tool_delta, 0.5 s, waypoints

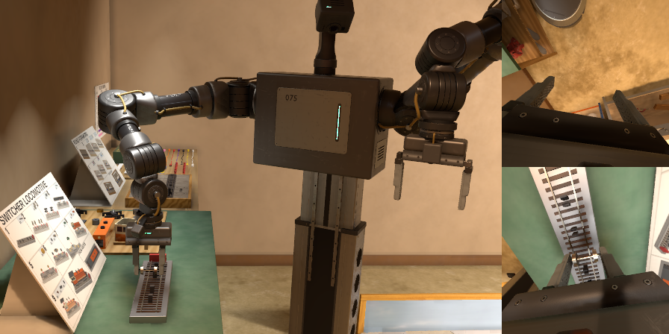R -238 541 1237, 0 100 0, -100 0 -10, 51. L 361 256 981, 0 100 0, 89 0 -45, 110. Base. Camera 605, 1 21 98, 100 -4 0

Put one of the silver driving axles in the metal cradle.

R581490509500501500489 L500500500 B500500500
